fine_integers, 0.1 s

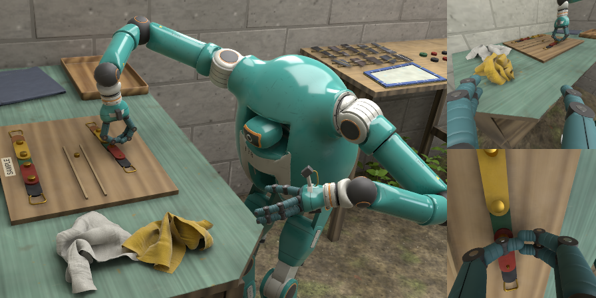R 400 -364 37, -16 6 -98, -95 26 17, 0, tips 0 -5 128, 12 3 130, -12 3 130. L 400 204 104, 47 -82 -33, -88 -47 -8, 126, tips 0 75 145, 12 -74 147, -12 -74 147. Base. Camera 1355 812 850, -69 -55 -48, -66 75 9
40038,-36370,3749,18349,-24201,-2224,0,0,-515,12836,1151,271,12964,-1151,254,12996,39975,20386,10427,18504,-11868,13809,12610,0,7515,14544,1152,-7410,14652,-1151,-7410,14652,0,0,0

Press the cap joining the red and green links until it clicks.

40067,-36315,2993,18352,-24198,-2229,0,0,-575,12811,1152,259,13033,-1152,329,12980,39978,20384,10426,18504,-11868,13808,12610,0,7515,14544,1152,-7410,14652,-1152,-7410,14652,22,11,-2
